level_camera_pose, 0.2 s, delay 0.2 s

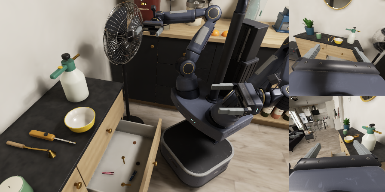R 13 374 978, -36 7 -93, -93 7 37, 110. L 256 413 480, -99 7 8, 8 -5 100, 110. Camera 1110, 0 64 77, 100 0 0
R503593494464507407407507537110 L564603370401507508508495600110

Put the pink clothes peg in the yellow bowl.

R503598494 L564608370
